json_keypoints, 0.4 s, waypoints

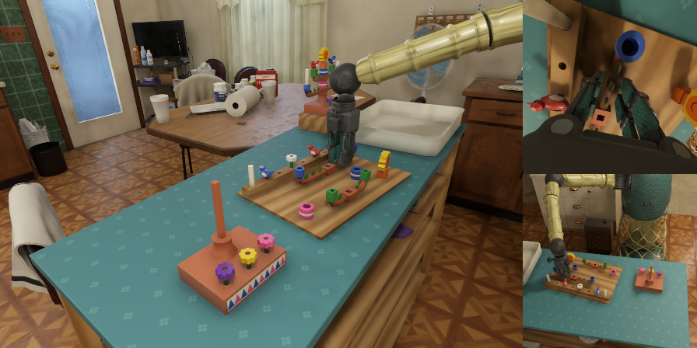R 827 -505 42, 0 0 -100, -97 24 0, 31. Camera 503 370 436, 52 -73 -44, -83 -56 -5
{"arm": {"points": [826.6, -504.8, 162.3, 851.2, -510.6, 42.3, 802.0, -498.4, 42.3]}}

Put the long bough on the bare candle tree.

{"arm": {"points": [826.4, -504.4, 149.5, 851.7, -510.4, 29.6, 802.3, -498.9, 29.4]}}
